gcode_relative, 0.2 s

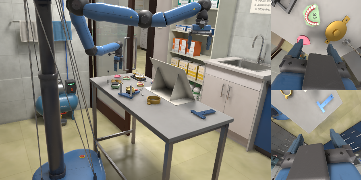R 707 -448 452, 0 0 -100, 94 -35 0, 94. L 470 459 99, 0 -1 -100, -67 -74 1, 85. Base. Camera -28 -1563 648, 30 89 -34, 95 -30 4

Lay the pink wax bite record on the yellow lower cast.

T2 G91 G1 X1.0 Y45.0 Z-15.9 A0.1 B-0.1 C10.5 S85.0
